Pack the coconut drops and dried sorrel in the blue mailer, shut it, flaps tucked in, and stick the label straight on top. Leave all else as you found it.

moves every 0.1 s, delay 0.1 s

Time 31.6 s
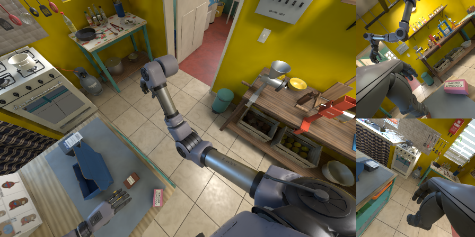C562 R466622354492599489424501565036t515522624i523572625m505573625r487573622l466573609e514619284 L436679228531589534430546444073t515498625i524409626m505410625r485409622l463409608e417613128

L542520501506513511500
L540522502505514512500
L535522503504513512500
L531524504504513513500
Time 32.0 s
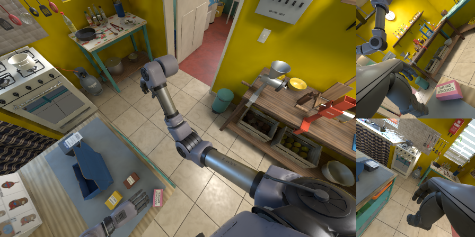C562 R466622354492599489424501565036t515522624i523572625m505573625r487573622l466573609e514619284 L455687228523590538414537464073t515498625i524409626m505410625r485409622l463409608e446634129

L527525504503513513500
L523526504502513513500
L518526503502513513500
L514526502501513513500
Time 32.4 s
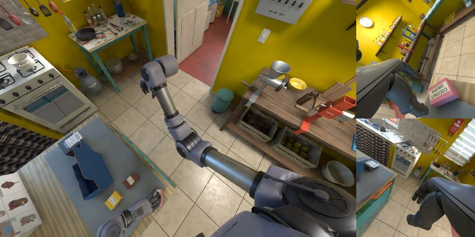C562 R466622354492599489424501565036t515522624i523572625m505573625r487573622l466573609e514619284 L466698229513591539404521483073t515498625i524409626m505410625r485409622l463409608e476645142

L509521501500510510500
L505515501499507508500
L502509500499504505500
L501504501500502502500
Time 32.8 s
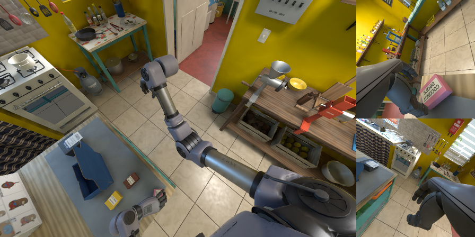C562 R466622354492599489424501565036t515522624i523572625m505573625r487573622l466573609e514619284 L470707230505592539400506498073t515498625i524409626m505410625r485409622l463409608e492647154

hold
hold
hold
L500507500t500501500i500499500m500498500r500499500l500499500
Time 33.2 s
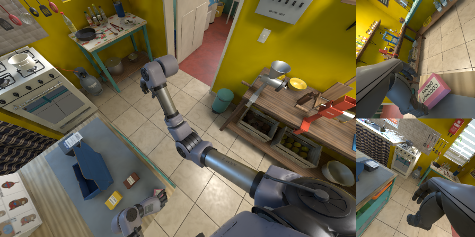C562 R466622354492599489424501565036t515522624i523572625m505573625r487573622l466573609e514619284 L470708230504592539400504500073t515498625i524409626m505410625r485409622l463409608e493647155

L500515500
L500521500m500499500r500499500
L500523500
L500521500
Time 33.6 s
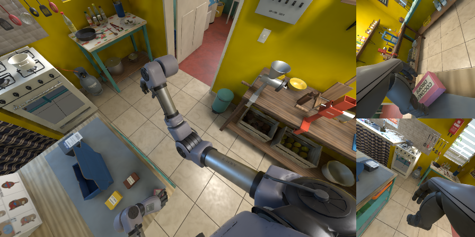C562 R466622354492599489424501565036t515522624i523572625m505573625r487573622l466573609e514619284 L470715230504592539400504500075t515498625i525409626m505408625r485408622l463408608e492647156

L499515500
L499508499
L500503499
hold
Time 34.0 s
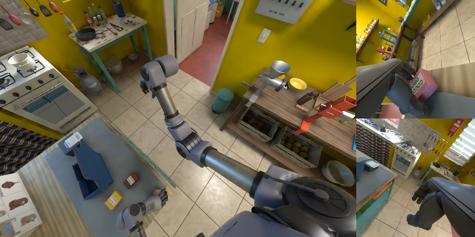C562 R466622354492599489424501565036t515522624i523572625m505573625r487573622l466573609e514619284 L470720230504592539400504500075t515498625i525409626m505408625r485408622l463408608e490648157

hold
Li500501500m500502500r500501500l500502501
Lt500497500i500504500m500505500r500505500l501504501
Lm500505500l501504501
Lt500497500i500504500m500505500r500505500l501504500
Lt500497500i500504500m500505500r500505500l501505500
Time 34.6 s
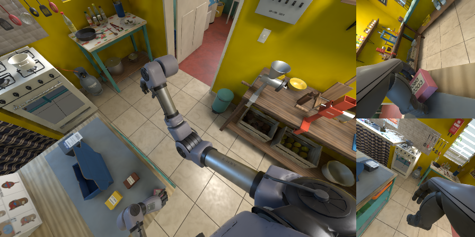C562 R466622354492599489424501565036t515522624i523572625m505573625r487573622l466573609e514619284 L470720230504592539400504500070t515496625i524412626m505412625r486412622l463412609e490648157

Lt500497500i500504500m500505500r500505500l501505500
Lt500497500i500504500m500505500r500505500l501505500
Lt500497500i500504500m500505500r500505500l501505500
Lt500497500i500505500m500505500r500505500l501505500
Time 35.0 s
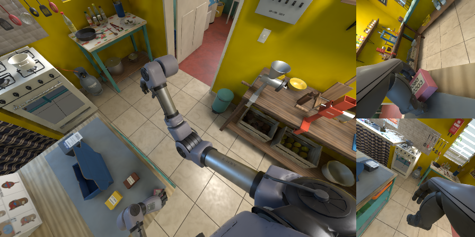C562 R466622354492599489424501565036t515522624i523572625m505573625r487573622l466573609e514619284 L470720230504592539400504500061t515493625i524416626m505418625r486418622l465419609e490648157

Lt500496500i500505500m500505500r500505500l501505500
Li500505500m500505500r500505500l501505500
Lt500501500i500505500m500501500r500505500l501505500
Li499506500r500499500l501505500
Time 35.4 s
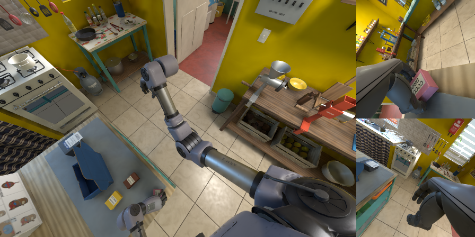C562 R466622354492599489424501565036t515522624i523572625m505573625r487573622l466573609e514619284 L470720230504592539400504500053t515491625i523422626m505423626r487424622l466425609e490648157

Lt500499500i500501500m500501500r500501500l500502500
Lt500492499i500501499m500502499l500501500
Lt501487499i500503499m500504499
L499499499500499500500t501487499i500505499r500502499
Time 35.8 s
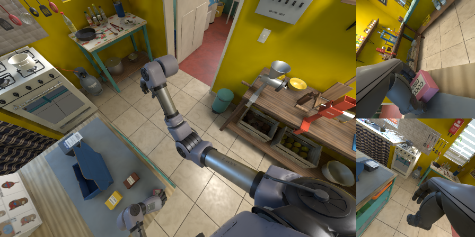C562 R466622354492599489424501565036t515522624i523572625m505573625r487573622l466573609e514619284 L470720230504592539400504500053t515492625i523424626m505424625r487425622l467429609e490648157

L496492495501497500500i500506499m500504499
L491485489503494499500t500487499i499508499m500506499l500502500
L480483479504491498500
L468484470504490498500
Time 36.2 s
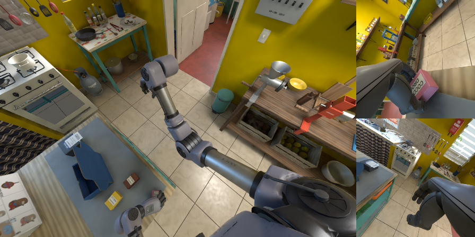C562 R466622354492599489424501565036t515522624i523572625m505573625r487573622l466573609e514619284 L468717228503591541400505496050t516490624i523425625m505425625r487425621l467430609e488647151

L458487468504490499500
L453490472503490499500
L449492480502490499500
L446492486502491499500
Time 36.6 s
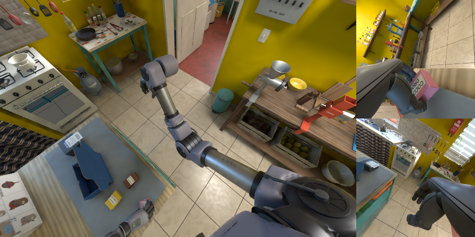C562 R466622354492599489424501565036t515522624i523572625m505573625r487573622l466573609e514619284 L452712216498589545402508481050t515490624i523425625m505425625r487425621l467431609e463636129

L446492494501492499500
L445491500501492499500
L446490508501492499500
L448489513500493500500
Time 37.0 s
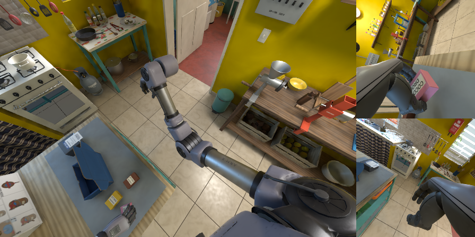C562 R466622354492599489424501565036t515522624i523572625m505573625r487573622l466573609e514619284 L429708213494588546405510469050t515490624i523425625m505425625r487425621l467431609e435623124

L450488519499493500500
L451488523499493500500
L454489526499494500500
L454488530499494500500
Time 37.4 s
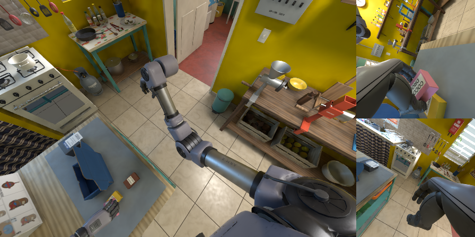C562 R466622354492599489424501565036t515522624i523572625m505573625r487573622l466573609e514619284 L407703220490589545409510459050t515490624i523425625m505425625r487425621l467431609e422621131

L457488533499494500500
L459489535499494500500
L460491538498494501500
L462492539497494501500
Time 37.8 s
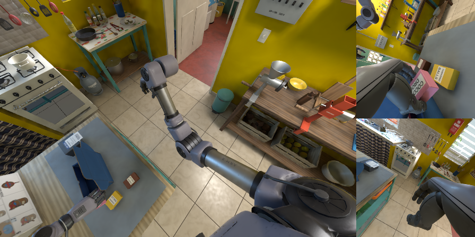C562 R466622354492599489424501565036t515522624i523572625m505573625r487573622l466573609e514619284 L388698234487590542413510451050t515490624i523425625m505425625r487425621l467431609e417627145

L465496540497494501500
L469501537496494502500
L478507528496495502500
L488511517497496501500
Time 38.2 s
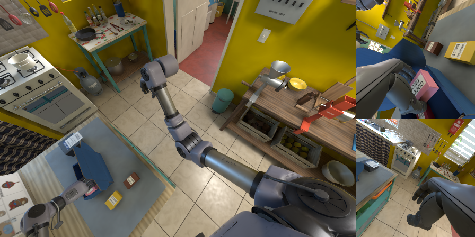C562 R466622354492599489424501565036t515522624i523572625m505573625r487573622l466573609e514619284 L372697251482591537418507444050t515490624i523425625m505425625r487425621l467431609e415635168

L495509508498497501500
hold
hold
hold
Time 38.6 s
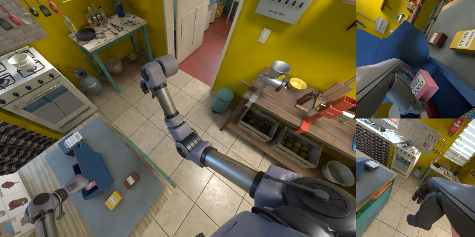C562 R466622354492599489424501565036t515522624i523572625m505573625r487573622l466573609e514619284 L369700256480592533420504440050t515490624i523425625m505425625r487425621l467431609e416636177

hold
L500508500
L500518500
L501526500
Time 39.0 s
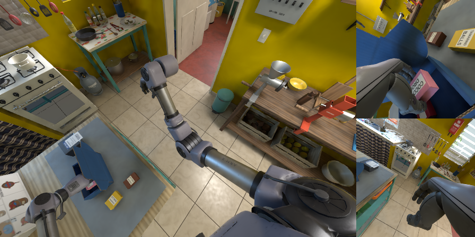C562 R466622354492599489424501565036t515522624i523572625m505573625r487573622l466573609e514619284 L369703256480592533420504440050t515490624i523425625m505425625r487425621l467431609e416637177

L500529500
L499528500
L500525500
L500519500
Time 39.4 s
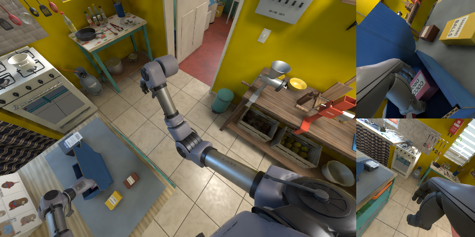C562 R466622354492599489424501565036t515522624i523572625m505573625r487573622l466573609e514619284 L369715256480592533420504440050t515490624i523425625m505425625r487425621l467431609e417637185

L500513500
L500506500
L500502500
hold
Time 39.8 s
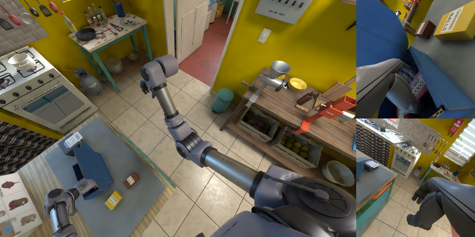C562 R466622354492599489424501565036t515522624i523572625m505573625r487573622l466573609e514619284 L369719256480592533420504440050t515490624i523425625m505425625r487425621l467431609e417637190

hold
Lt500490499i500505499m500504499r500501500
Lt500497500i500502500m500501500r500501500
Lt500501500i500499500m500499500r500499500
Ll500499500
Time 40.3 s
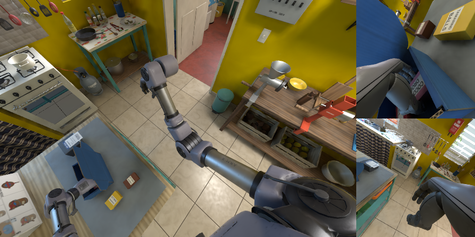C562 R466622354492599489424501565036t515522624i523572625m505573625r487573622l466573609e514619284 L369719256480592533420504440051t515491624i523425625m505425625r487425621l467431609e417637190

Li500499500m500499500r500498500l500498500
Lt500501500i500499500m500499500
Lt500503500i500497500m500497500r500497500l499496500
Lt500506500i501492500m500492500r499492500l498492500
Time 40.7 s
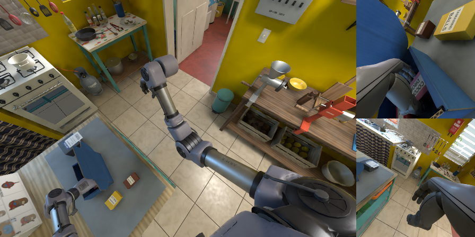C562 R466622354492599489424501565036t515522624i523572625m505573625r487573622l466573609e514619284 L369719256480592533420504440055t515493624i523423625m505423625r487423621l467429609e417637190

Lt500506500i501489500m500488500r499489500l497486500
Lt500503500r499491500l497486500
Lt500499500l498493500
Lt500497500
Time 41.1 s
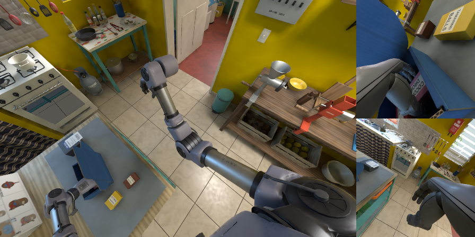C562 R466622354492599489424501565036t515522624i523572625m505573625r487573622l466573609e514619284 L369719256480592533420504440071t515498624i524412625m505412626r486412621l464413610e417637190

R500499500 L500499500l500498500
R502495501500502501500 L500490500l500498500
R504490501501503502500 L500479500l500499500
R504492501501502502500 L500468499
L500460500500500499500l500499500
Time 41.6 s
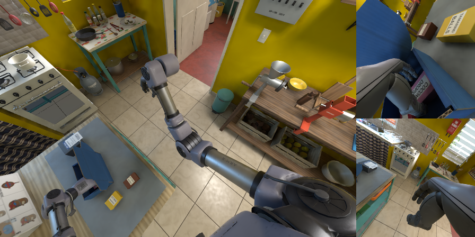C562 R466620355490599490426500567036t515522624i523572625m505573625r487573622l466573609e514619284 L369715256480592533420504440069t515496624i524412625m505411625r485411621l463412609e418638186

R500500500 L499461504502498494500
L499467508504495488500
L496471511505493484500
L494472511505493483500
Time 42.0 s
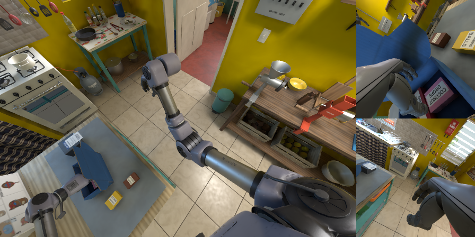C562 R467619355489599490426499567036t515522624i523572625m505573625r487573622l466573609e514619284 L369699257486593535423512437069t515496624i524412625m505411625r485411621l463412609e415635179

L490471512505493482500
L487468512504493482500
L483464513503493483500
L480462513503493483500
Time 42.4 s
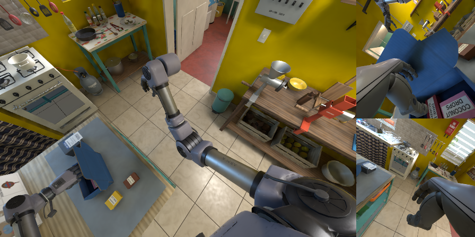C562 R467620355489599490426499567036t515522624i523572625m505573625r487573622l466573609e514619284 L366686263506591540436535431069t515496624i524412625m505411625r485411621l463412609e408629183

L478458514502492482500
L478456515501492483500
L479454516500492483500
L480452518499492483500
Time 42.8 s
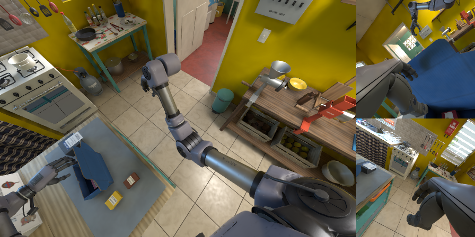C562 R467619355489599490426499567036t515522624i523572625m505573625r487573622l466573609e514619284 L358669269525586544456550426069t515496624i524412625m505411625r485411621l463412609e400619193

L484453519497491484500
L491453521495491485500
L501457524493490487500
L512460528491490488500
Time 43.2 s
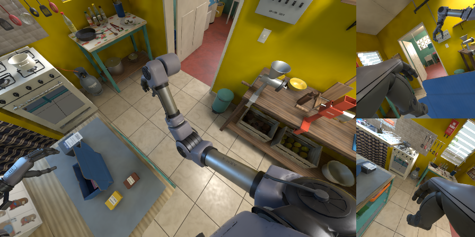C562 R467620355489599490426499567036t515522624i523572625m505573625r487573622l466573609e514619284 L352648277539581545479555419069t515496624i524412625m505411625r485411621l463412609e395609201

L526469529488489490500
L536476529487489492500
L545483528487489495500
L548488527487489498500
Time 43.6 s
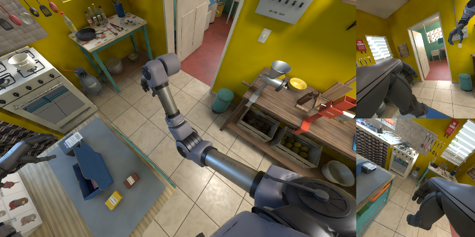C562 R467619355489599490426499567036t515522624i523572625m505573625r487573622l466573609e514619284 L362634289544582537500542409069t515496624i524412625m505411625r485411621l463412609e399617198

L550491526486488500500
L550492525486488501500
L547493524486487503500
L543493522487487504500
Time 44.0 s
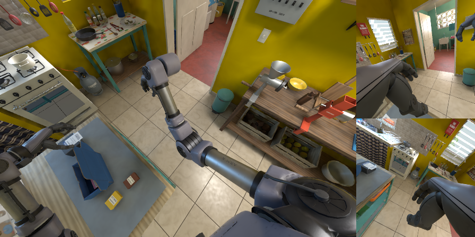C562 R467620355489599490426499567036t515522624i523572625m505573625r487573622l466573609e514619284 L382630299539588527516523404069t515496624i524412625m505411625r485411621l463412609e412629206

L537492520487487506500
L532491519487487507500
L525489518489487507500
L520488515490488507500
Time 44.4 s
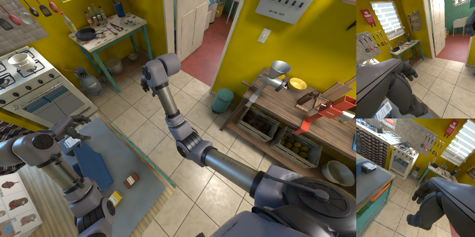C562 R467619355489599490426499567036t515522624i523572625m505573625r487573622l466573609e514619284 L398626307527595518535507407069t515496624i524412625m505411625r485411621l463412609e434632227

L514490511492491506500
L509494508494495504500
L504497504496498503500
hold
